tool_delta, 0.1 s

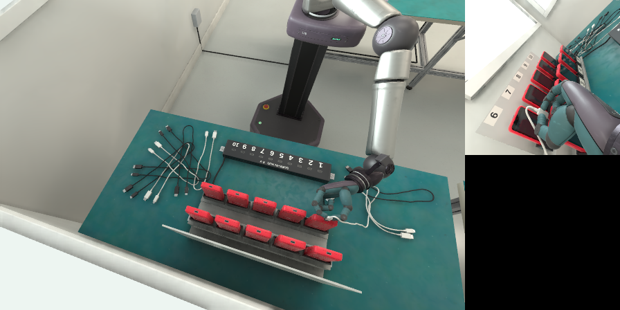R 220 595 101, -34 1 -94, -94 7 34, 2, tips 17 34 107, 18 56 109, 7 45 63, -10 43 56, -22 42 51. Base. Camera 754, -5 89 45, 100 6 0

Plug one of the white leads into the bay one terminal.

R496501500500500500498t503520488i504480486m500499500r500500500l500500500
